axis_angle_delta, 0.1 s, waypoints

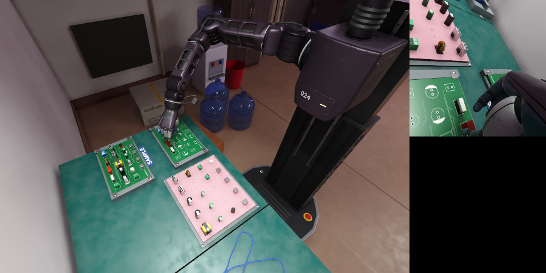R 479 -301 59, 1 -1 -100, 81 59 0, 15, tips 13 20 104, 13 59 106, 6 37 62, -8 34 55, -18 33 50. Base. Camera 682 225 640, -39 -57 -73, -83 56 1

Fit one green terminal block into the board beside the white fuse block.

position: -0.2 1.7 0.0; rotation: 0.03 -0.01 1.00 5.6; gripper: 1.4; thumb: 0.0 0.0 0.0; index: 0.0 0.0 0.0; middle: 0.0 0.0 0.0; ring: 0.0 0.0 0.0; little: 0.0 0.0 0.0
base: 0.0 0.0 0.0
